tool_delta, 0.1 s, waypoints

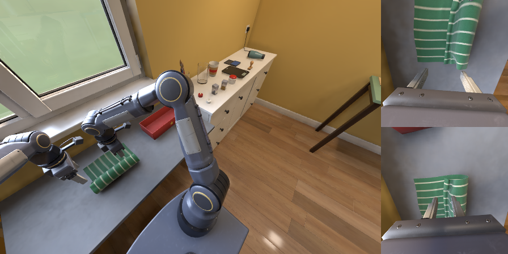R -346 546 318, -8 99 7, 74 11 -66, 33. L -469 533 206, 0 100 0, 75 0 -67, 81. Base. Camera 637, 0 75 66, 100 0 0

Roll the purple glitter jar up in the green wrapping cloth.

R459558495512500500500 L434503466500500499529 B500500500
